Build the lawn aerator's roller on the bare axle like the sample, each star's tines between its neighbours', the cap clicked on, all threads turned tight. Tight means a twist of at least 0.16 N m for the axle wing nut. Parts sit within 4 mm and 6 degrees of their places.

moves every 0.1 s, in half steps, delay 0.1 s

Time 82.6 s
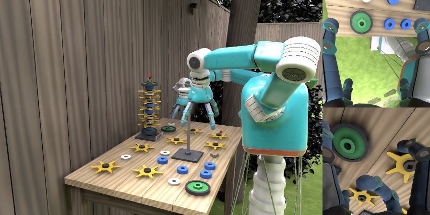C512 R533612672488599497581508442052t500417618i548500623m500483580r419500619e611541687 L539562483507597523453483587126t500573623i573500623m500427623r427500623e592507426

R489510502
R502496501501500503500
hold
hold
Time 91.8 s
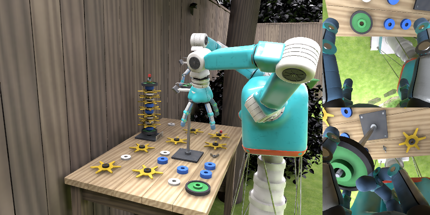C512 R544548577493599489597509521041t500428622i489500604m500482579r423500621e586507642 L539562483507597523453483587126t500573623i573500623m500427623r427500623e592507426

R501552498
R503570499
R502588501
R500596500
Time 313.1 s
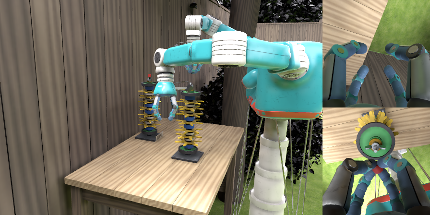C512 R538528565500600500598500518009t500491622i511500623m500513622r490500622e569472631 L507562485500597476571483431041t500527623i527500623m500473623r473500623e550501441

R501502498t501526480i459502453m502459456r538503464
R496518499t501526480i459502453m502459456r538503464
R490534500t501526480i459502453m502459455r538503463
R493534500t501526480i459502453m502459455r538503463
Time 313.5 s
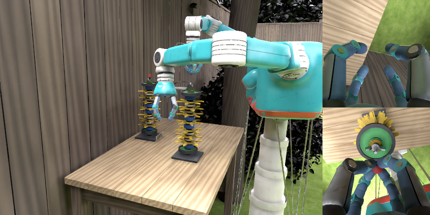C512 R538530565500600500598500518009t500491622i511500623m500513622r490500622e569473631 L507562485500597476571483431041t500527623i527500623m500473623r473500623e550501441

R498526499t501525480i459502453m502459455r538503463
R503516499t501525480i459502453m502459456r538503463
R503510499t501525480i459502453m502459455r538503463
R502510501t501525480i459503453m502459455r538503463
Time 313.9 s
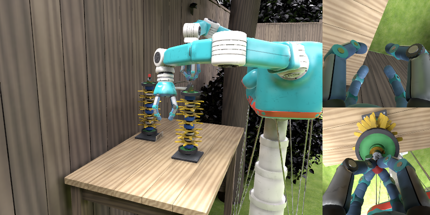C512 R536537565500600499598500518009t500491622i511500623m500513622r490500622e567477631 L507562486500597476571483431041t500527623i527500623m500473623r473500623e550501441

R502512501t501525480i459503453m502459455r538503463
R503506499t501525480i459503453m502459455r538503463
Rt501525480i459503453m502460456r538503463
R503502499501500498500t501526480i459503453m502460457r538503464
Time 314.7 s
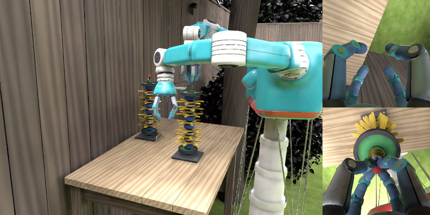C512 R537539565501600500598499518009t500491622i511500622m500513622r489500623e567478631 L507562486500597476571483431041t500527623i527500623m500473623r473500623e550501441

R500526500t501526480i459503453m502460457r539503463
R500530500t501526480i460503454m502460456r538503463
R500528500t500529474i461500460m500462463r540500457
hold
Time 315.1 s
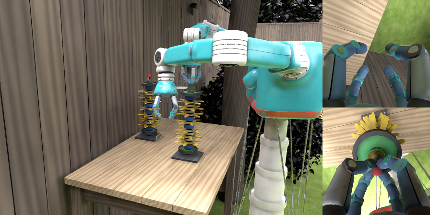C512 R537542565500600499598501518008t500491622i510500621m500512620r489500622e566479631 L507562486500597476571483431041t500527623i527500623m500473623r473500623e550501441

R499528502
hold
R499524502t500528475r540500459
R499510502
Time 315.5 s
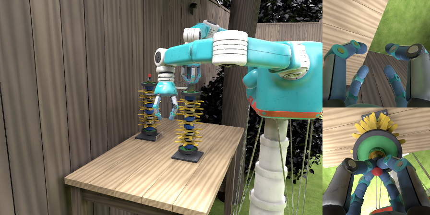C512 R537542565499600499598501518008t500491621i511500621m500512620r490500622e566479631 L507562486500597476571483431041t500527623i527500623m500473623r473500623e550501441

R499496502
R499494502
hold
hold
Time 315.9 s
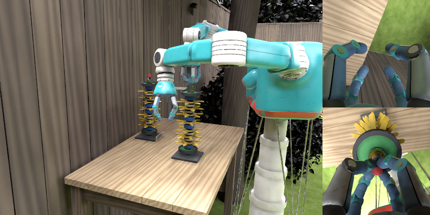C512 R537541565501600500598499518008t500491621i511500622m500513621r490500622e566479631 L507562485500597476571483431041t500527623i527500623m500473623r473500623e550501441

hold
Rt500523483i466500472m500467474r534500472
Rt500508495i486500493m500487493r514500493
R499494502t500499500i501500500m500501500r499500500
Rt500498500i501500500m500501500r498500500
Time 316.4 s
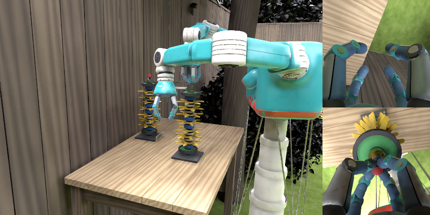C512 R537541565501600500598499518009t500491621i511500622m500513622r489500622e566479631 L507562485500597476571483431041t500527623i527500623m500473623r473500623e550501441

Rt500497499i502500499m500502499r498500499
Rt500497499i503500499m500502499r497500499
Rt500487501i514500500m500513500r486500500
Rt500479502i522500501m500524501r475500500
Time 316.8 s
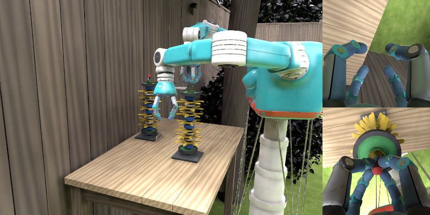C512 R536541565501600500598500518016t500487621i514500622m500517622r486500622e567479631 L507562486500597476571483431041t500527623i527500623m500473623r473500623e550501441

Rt500480502i520500501m500522501r479500501
Rt500487501m500511501r487500501
Rt500494500r496500500
Rr499500500
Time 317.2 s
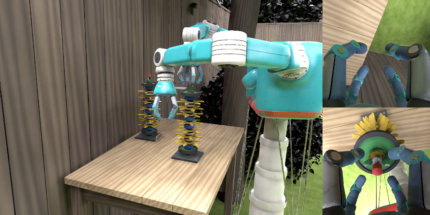C512 R536541566500600500598500518058t500466623i534500623m500537623r465500623e567479631 L507562486500597476571483431041t500527623i527500623m500473623r473500623e550501441

hold
R503496499t500499500
R503494499
R503486499
R503474499
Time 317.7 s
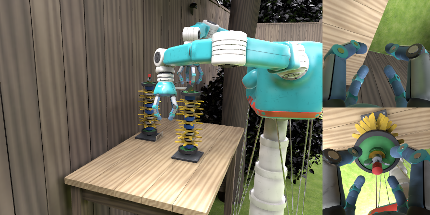C512 R536540566500600500598500518060t500464623i536500623m500537623r464500623e567479631 L507562486500597476571483431041t500527623i527500623m500473623r473500623e550501441

R506454502
R514440507
R540442520
R566454535
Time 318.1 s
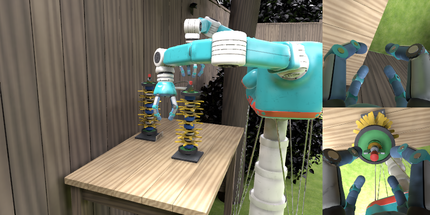C512 R539530567500600500598500518060t500464623i536500623m500537623r464500623e569474632 L507562485500597476571483431041t500527623i527500623m500473623r473500623e550501441

R582466544e535462558
R587472547502500501500
R589474546
R583478545
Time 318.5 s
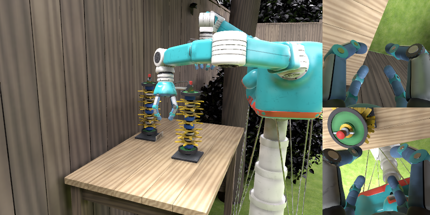C512 R556523576499600500598501518060t500464623i536500623m500537623r464500623e576466644 L507562486500597476571483431041t500527623i527500623m500473623r473500623e550501441

R551486528
R519494508
hold
hold
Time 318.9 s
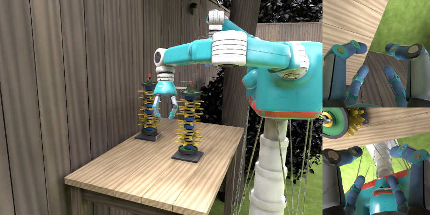C512 R565521581500600500598500518060t500464623i536500623m500537623r464500623e582463651 L507562486500597476571483431041t500527623i527500623m500473623r473500623e550501441

hold
hold
hold
hold
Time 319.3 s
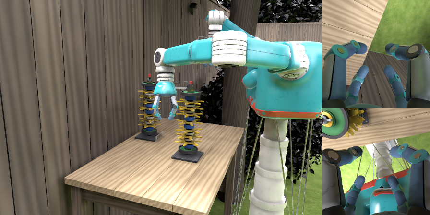C512 R565521581500600500598500518060t500464623i536500623m500537623r464500623e581463651 L507562486500597476571483431041t500527623i527500623m500473623r473500623e550501441

hold
hold
hold
hold
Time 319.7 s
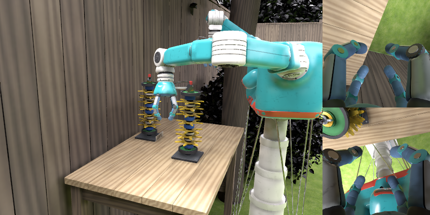C512 R565521581500600500598500518060t500464623i536500623m500537623r464500623e581463651 L507562486500597476571483431041t500527623i527500623m500473623r473500623e550501441

hold
hold
hold
hold
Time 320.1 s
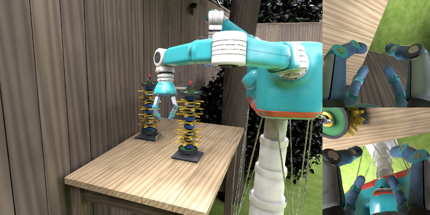C512 R565521581500600500598500518060t500464623i536500623m500537623r464500623e581463651 L507562486500597476571483431041t500527623i527500623m500473623r473500623e550501441

done
